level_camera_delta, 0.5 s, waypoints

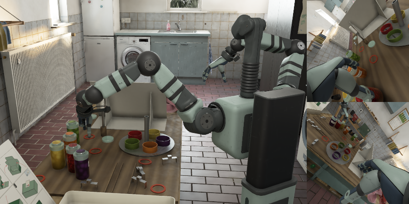R 299 387 1522, 1 100 0, -97 1 23, 81, tips 13 -10 103, 18 89 104, 3 90 105, -11 90 102. L -276 541 1246, -1 100 0, 33 0 -94, 74, tips 13 4 104, 20 -83 105, 5 -83 105, -8 -33 56. Base. Camera 720, 0 31 95, 100 0 0

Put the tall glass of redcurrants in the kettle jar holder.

R500500500500500500500t500500500i500500500 L444505470499560500501t500501500i500500500m500500500r500500500 B500500500
